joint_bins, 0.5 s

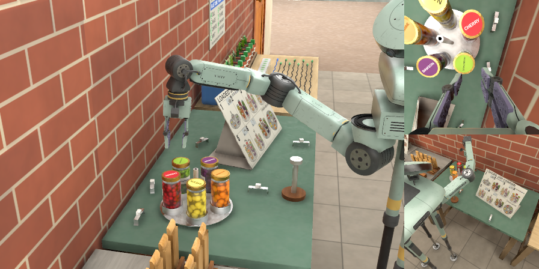R joints 34 111 -80 68 -75 103 -61, 828 34 197, 6 3 -100, 98 16 7, 40. Torso joints 617. Base. Camera 423 1407 848, 21 -89 -40, -98 -22 -1

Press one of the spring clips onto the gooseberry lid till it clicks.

105 104 109 78 104 104 73 86 128 128 128 128
